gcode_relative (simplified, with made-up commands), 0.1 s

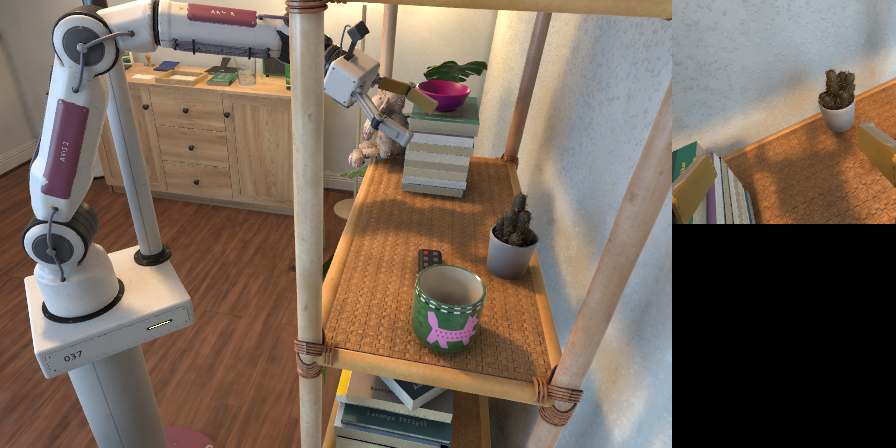R 410 584 1308, 76 50 -42, 51 -85 -8, 130. Camera 996 21 1596, -71 47 -53, 54 84 2

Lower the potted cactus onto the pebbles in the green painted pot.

G91 G1 X19.3 Y-1.1 Z-11.7 A-0.4 B-0.3 C-2.7 S104.4
